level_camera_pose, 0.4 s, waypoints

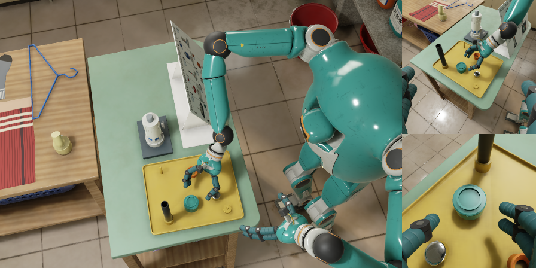R -63 1588 632, -39 75 -54, -81 0 58, 73, tips 0 -46 145, 12 44 146, -12 45 147. L 134 1276 433, -57 59 57, 73 4 69, 126, tips 0 75 145, 12 -74 147, -12 -74 147. Base. Camera 1660, -3 88 48, 100 3 0
R484897408461575446419500558073t500500500i500500500m500500500 L534819358443559557573504569126t500500500i500500500m500500500 B500500500

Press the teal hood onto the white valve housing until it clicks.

R479907400462575446418500558071t500501500i500499500
